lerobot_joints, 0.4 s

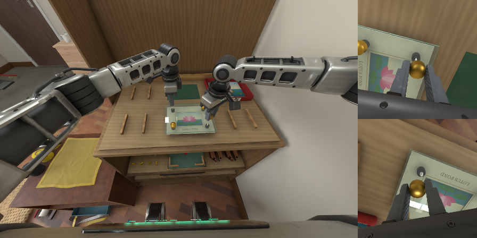R joints 88 37 -99 100 87 -80 -153, 446 -143 887, 0 0 -100, -59 81 0, 25. L joints 76 5 -77 57 72 -92 143, 541 25 887, 0 0 -100, 100 6 0, 25. Torso joints 406. Base. Camera 116 -1 1273, 63 -1 -78, -2 -100 0
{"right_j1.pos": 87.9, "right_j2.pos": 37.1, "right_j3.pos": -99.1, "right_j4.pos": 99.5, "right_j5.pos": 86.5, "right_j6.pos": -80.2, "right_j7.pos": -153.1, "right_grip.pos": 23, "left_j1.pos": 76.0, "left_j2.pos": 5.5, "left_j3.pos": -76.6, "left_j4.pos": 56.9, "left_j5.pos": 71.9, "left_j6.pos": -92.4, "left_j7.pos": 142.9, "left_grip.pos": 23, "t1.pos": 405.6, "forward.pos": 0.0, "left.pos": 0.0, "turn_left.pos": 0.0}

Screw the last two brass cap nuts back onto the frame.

{"right_j1.pos": 87.9, "right_j2.pos": 37.2, "right_j3.pos": -99.0, "right_j4.pos": 101.5, "right_j5.pos": 86.6, "right_j6.pos": -80.5, "right_j7.pos": -160.2, "right_grip.pos": 17, "left_j1.pos": 75.3, "left_j2.pos": 5.1, "left_j3.pos": -75.4, "left_j4.pos": 57.6, "left_j5.pos": 70.8, "left_j6.pos": -93.2, "left_j7.pos": 156.6, "left_grip.pos": 17, "t1.pos": 405.5, "forward.pos": 0.0, "left.pos": 0.0, "turn_left.pos": 0.0}
